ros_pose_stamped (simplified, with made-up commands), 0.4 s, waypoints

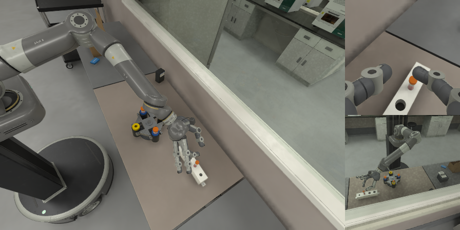R 564 -613 168, 24 -80 -54, -96 -29 0, 29, tips 0 -28 176, 30 125 157, 0 25 178, -30 124 157. Camera 226 -703 788, 48 38 -79, 72 -69 11
pose: {position: {x: 0.5644, y: -0.6125, z: 0.1678}, orientation: {x: 0.706, y: -0.523, z: 0.382, w: 0.286}}
gripper: {position: 0.0292}
thumb: {thumb_x: 0.0000, thumb_y: -0.0275, thumb_z: 0.1757}
index: {index_x: 0.0303, index_y: 0.1249, index_z: 0.1569}
middle: {middle_x: 0.0000, middle_y: 0.0250, middle_z: 0.1777}
ring: {ring_x: -0.0303, ring_y: 0.1241, ring_z: 0.1574}

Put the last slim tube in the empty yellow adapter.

pose: {position: {x: 0.5452, y: -0.6368, z: 0.1301}, orientation: {x: 0.708, y: -0.520, z: 0.383, w: 0.285}}
gripper: {position: 0.0291}
thumb: {thumb_x: 0.0000, thumb_y: -0.0270, thumb_z: 0.1756}
index: {index_x: 0.0303, index_y: 0.1248, index_z: 0.1570}
middle: {middle_x: 0.0000, middle_y: 0.0251, middle_z: 0.1776}
ring: {ring_x: -0.0303, ring_y: 0.1243, ring_z: 0.1572}
